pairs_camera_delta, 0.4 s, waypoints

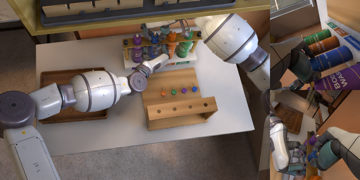R 85 -227 1110, 2 34 94, -97 -23 10, 23, tips 21 36 153, 31 80 154, 6 80 154. L 85 -204 1167, -12 -81 57, -99 12 -4, 27, tips 21 -26 153, 22 -91 154, 8 -55 79. Base. Camera 1195, 0 -34 -94

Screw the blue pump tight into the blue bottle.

R: position x=-1 y=+2 z=+0 rotation rx=+0.7 ry=+12.0 rz=+36.2 grip=-14 thumb thumb_x=+4 thumb_y=+34 thumb_z=-12 index index_x=-2 index_y=-22 index_z=-8 middle middle_x=+1 middle_y=-11 middle_z=-4 | L: position x=+0 y=+0 z=+0 rotation rx=+0.0 ry=-0.1 rz=-0.1 grip=-15 thumb thumb_x=+3 thumb_y=-36 thumb_z=-11 index index_x=+6 index_y=+36 index_z=-11 middle middle_x=+0 middle_y=+0 middle_z=+0 | base forward=+0 left=+1 turn_left=+0.0
